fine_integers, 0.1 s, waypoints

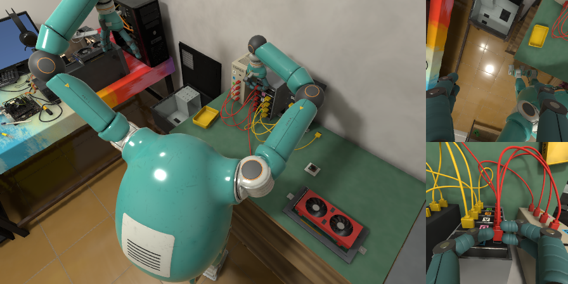R 591 -85 975, 12 -5 -99, 25 97 -1, 9, tips 0 -13 129, 12 13 130, -12 14 131. L 328 389 1221, 0 0 -100, 0 -100 0, 126, tips 0 75 145, 12 -74 147, -12 -74 147. Base. Camera -291 -296 1722, 55 28 -79, 41 -91 -4
59097,-8505,97546,3797,29897,-470,932,0,-1298,12885,1151,1265,12962,-1152,1423,13057,32848,38929,122083,31410,8,17,12610,0,7514,14544,1151,-7407,14654,-1152,-7407,14654,0,0,0

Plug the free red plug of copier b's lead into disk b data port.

59452,-8609,97513,3820,29867,-466,41,0,-299,12235,1151,710,12689,-1152,380,12546,32894,38975,122052,31413,7,6,12610,0,7514,14544,1152,-7407,14654,-1151,-7407,14654,10,-11,0
